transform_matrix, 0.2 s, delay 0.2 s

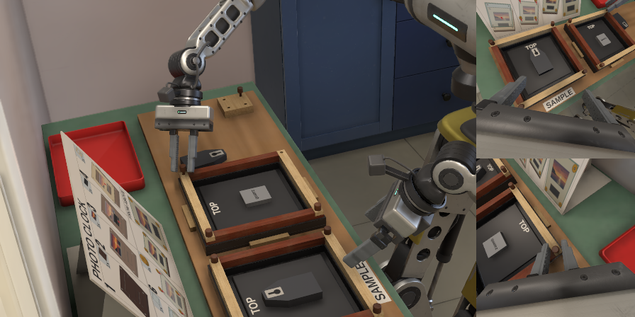R 563 -214 74, 31 53 -79, 87 -50 1, 23. L 388 213 143, 45 -46 -77, -71 -71 0, 110. Base. Camera 872 1083 955, -26 -79 -55, -93 36 -8
right matrix: 0.385 0.869 0.311 0.563 0.685 -0.495 0.534 -0.214 0.618 0.008 -0.786 0.074; gripper: 0.023
left matrix: 0.541 -0.708 0.454 0.388 -0.542 -0.706 -0.456 0.213 0.644 0.001 -0.765 0.143; gripper: 0.110
base: 0.000 0.000 0.000

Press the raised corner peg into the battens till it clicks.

right matrix: 0.386 0.868 0.312 0.563 0.686 -0.496 0.533 -0.214 0.617 0.009 -0.787 0.097
left matrix: 0.541 -0.708 0.454 0.388 -0.542 -0.706 -0.456 0.213 0.643 0.000 -0.766 0.143
